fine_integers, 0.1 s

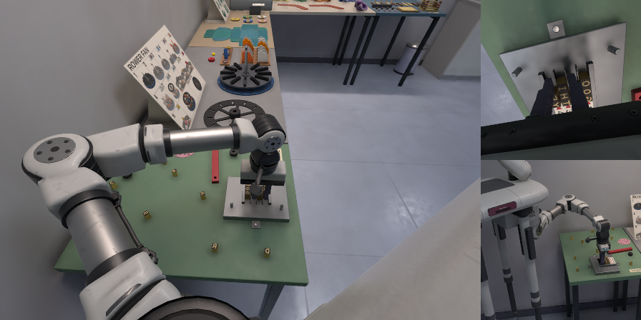R 527 -278 48, -1 0 -100, 56 83 0, 23. Base. Camera 239 -41 573, 60 -35 -72, -51 -86 0
52705,-27755,4842,-9129,-29998,-33,2346,0,0,0

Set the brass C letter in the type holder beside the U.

52730,-27715,5789,-9125,-30003,-34,2346,-7,-11,1
